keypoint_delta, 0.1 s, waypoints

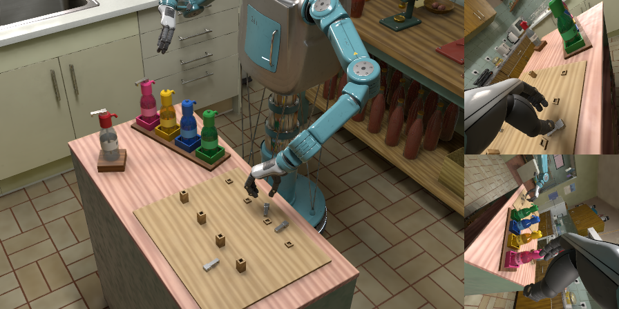R -251 987 1807, -38 88 -27, 22 -20 -95, 67, tips 15 6 124, 21 88 126, 4 87 126. L 93 1147 1221, 0 100 0, 99 0 -11, 29, tips 15 -25 125, 24 -69 126, 6 -69 125. Base. Camera 2098, 0 63 77, 100 0 0

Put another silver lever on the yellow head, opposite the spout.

R499500499500499501501500501t500500500i500500500 L509511497496501500505500501t500500500i500500500m500501500 B500501500
